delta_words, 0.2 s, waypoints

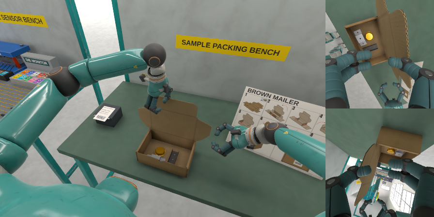R 207 582 476, -63 64 44, -31 31 -90, 30, tips 0 -24 130, 12 23 131, -12 23 130. L -13 459 548, 7 99 16, 63 -16 76, 29, tips 0 24 130, 12 -23 131, -12 -23 131. Base. Camera 752, -1 65 76, 100 1 0

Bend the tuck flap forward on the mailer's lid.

R up 5 away 15 tipnear 3 cw 5 tipleft 8 close 1t500500500i500500500m500500500 L left 2 up 5 away 22 ccw 7 tipright 1 open 1t500500499i500500500m500500500 B500500500
